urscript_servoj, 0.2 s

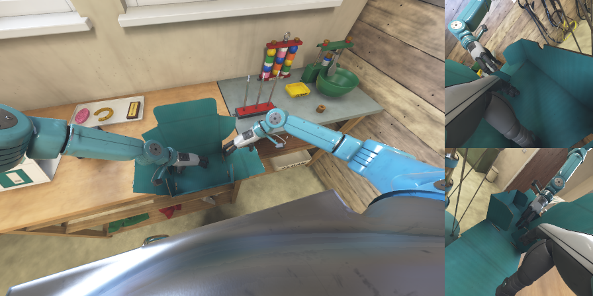R joints 32 45 -48 94 86 -57 -66, 415 -180 46, 11 8 -99, 5 99 9, 96, tips 15 -12 123, 21 104 125, 4 105 126. L joints 90 15 -140 90 155 -2 -82, 402 29 15, 11 -2 -99, -1 100 -2, 96, tips 15 10 123, 20 -99 126, 5 -105 125. Torso joints 415. Base. Head -15 57. Camera 101 -19 609, 52 -14 -84, -27 -96 0
servoj([0.5585, 0.7904, -0.8341, 1.6409, 1.4991, -0.9963, -1.1483]) # right
rq_move(0) # right
set_thumb([0.015, -0.012, 0.123]) # right
set_index([0.021, 0.104, 0.125]) # right
set_middle([0.004, 0.105, 0.126]) # right
servoj([1.5658, 0.2681, -2.4445, 1.5718, 2.7061, -0.0282, -1.4356]) # left
rq_move(0) # left
set_thumb([0.015, 0.010, 0.123]) # left
set_index([0.020, -0.099, 0.126]) # left
set_middle([0.005, -0.105, 0.125]) # left
set_torso([0.415])
set_base([0.000, 0.000, 0.0000])
set_head([-0.2696, 0.9983])

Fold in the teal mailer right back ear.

servoj([0.5943, 0.7404, -0.8708, 1.6503, 1.4139, -1.0045, -1.0596]) # right
set_index([0.022, 0.107, 0.124]) # right
set_middle([0.004, 0.106, 0.125]) # right
servoj([1.5492, 0.2463, -2.4652, 1.5434, 2.7084, -0.0327, -1.4327]) # left
rq_move(33) # left
set_thumb([0.016, 0.007, 0.124]) # left
set_index([0.022, -0.091, 0.127]) # left
set_middle([0.005, -0.104, 0.125]) # left
